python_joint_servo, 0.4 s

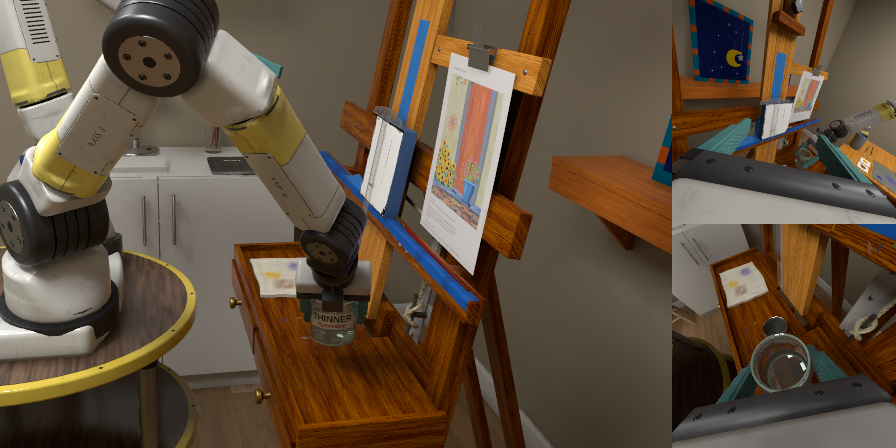R joints 58 34 45 127 18 27 69, 504 -146 911, 19 62 -76, 96 -28 2, 76. L joints 15 -20 -26 135 66 72 65, 421 194 1259, 67 -70 -24, -71 -70 6, 110. Camera 211 -1227 1432, 24 92 -31, 97 -24 5
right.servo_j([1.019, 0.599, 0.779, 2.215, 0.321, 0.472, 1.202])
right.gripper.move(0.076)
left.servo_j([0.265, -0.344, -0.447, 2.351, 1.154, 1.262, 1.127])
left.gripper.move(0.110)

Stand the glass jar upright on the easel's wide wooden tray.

right.servo_j([1.031, 0.720, 0.749, 2.200, 0.305, 0.439, 1.135])
right.gripper.move(0.058)
left.servo_j([0.265, -0.345, -0.446, 2.352, 1.154, 1.260, 1.127])
